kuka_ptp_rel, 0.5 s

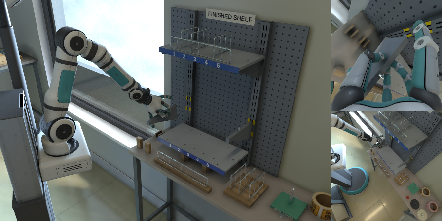R joints -18 12 129 29 -8 57, 614 159 226, 71 15 -69, 30 -95 10, 11, tips 0 -15 146, 89 -29 145, 7 11 145, -6 11 146, -97 -32 142. Torso joints 688. Base. Camera 54 -1169 988, 35 82 -46, 92 -39 0

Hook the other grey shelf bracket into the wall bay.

PTP_REL {A1 3.48, A2 -1.44, A3 -4.27, A4 -12.33, A5 9.40, A6 8.60}
GRIP(0.0)
SET_middle({middle_x 1.7, middle_y -0.6, middle_z 1.4})
SET_ring({ring_x -1.1, ring_y -1.1, ring_z 0.0})
